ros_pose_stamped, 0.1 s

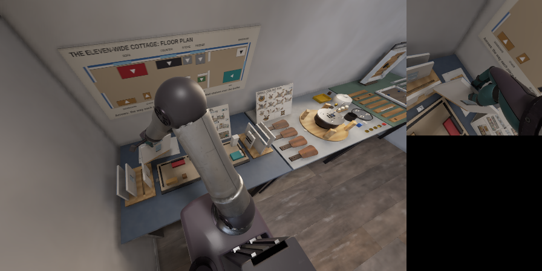R 536 251 303, 8 1 -100, 90 42 7, 6, tips 13 35 126, 22 56 126, 5 57 125, -10 40 66, -21 39 60. Base. Camera 13 128 943, 58 -23 -78, -36 -93 0
pose: {position: {x: 0.5362, y: 0.2511, z: 0.3035}, orientation: {x: 0.537, y: 0.843, z: 0.025, w: 0.030}}
gripper: {position: 0.0062}
thumb: {thumb_x: 0.0131, thumb_y: 0.0355, thumb_z: 0.1257}
index: {index_x: 0.0220, index_y: 0.0564, index_z: 0.1264}
middle: {middle_x: 0.0050, middle_y: 0.0570, middle_z: 0.1254}
ring: {ring_x: -0.0099, ring_y: 0.0402, ring_z: 0.0663}
little: {little_x: -0.0211, little_y: 0.0391, little_z: 0.0597}
base: {forward: 0.0000, left: 0.0000, turn_left: 0.000}

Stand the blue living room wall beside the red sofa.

pose: {position: {x: 0.5626, y: 0.2104, z: 0.2442}, orientation: {x: 0.657, y: 0.753, z: 0.008, w: 0.040}}
gripper: {position: 0.0000}
thumb: {thumb_x: 0.0176, thumb_y: 0.0666, thumb_z: 0.1129}
index: {index_x: 0.0206, index_y: 0.0450, index_z: 0.1222}
middle: {middle_x: 0.0052, middle_y: 0.0448, middle_z: 0.1194}
little: {little_x: -0.0209, little_y: 0.0392, little_z: 0.0597}
base: {forward: -0.0001, left: 0.0000, turn_left: 0.000}
